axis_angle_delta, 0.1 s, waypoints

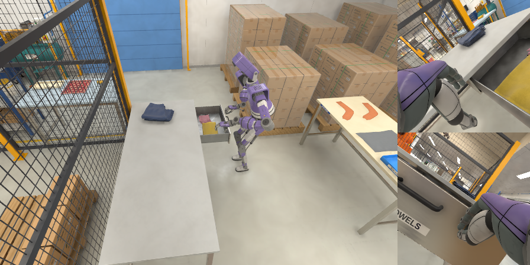R 208 -231 723, 61 5 -79, 79 6 61, 0, tips 15 41 123, 21 54 125, 4 55 125, -12 57 122. L 392 234 883, 24 -9 -97, -90 34 -26, 70, tips 14 -5 124, 21 -89 125, 4 -89 125, -13 -90 122. Base. Camera 806 1741 2262, -9 -73 -68, -99 12 1

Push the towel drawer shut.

right position: 0.0 0.1 -0.9; rotation: -0.90 -0.43 -0.02 0.2; gripper: 0.3; thumb: 0.0 -0.3 0.1; index: 0.0 0.1 0.1; middle: 0.0 0.1 0.1; ring: 0.0 0.0 0.0
left position: 0.0 0.0 0.0; rotation: -0.53 0.82 0.23 0.3; gripper: 6.9; thumb: 0.0 -0.1 0.0; index: 0.0 0.1 0.0; middle: 0.0 0.0 0.0; ring: 0.0 0.0 0.0
base: 0.0 0.0 0.0
